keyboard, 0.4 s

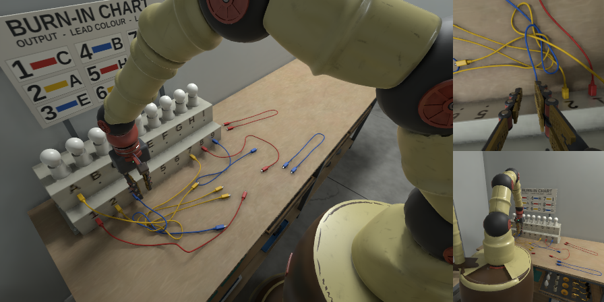R -256 606 442, -1 100 0, -72 -1 -69, 25. Base. Camera 688, 2 70 72, 100 -2 0

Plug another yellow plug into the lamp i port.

> d52 r1 w25 e32 z19
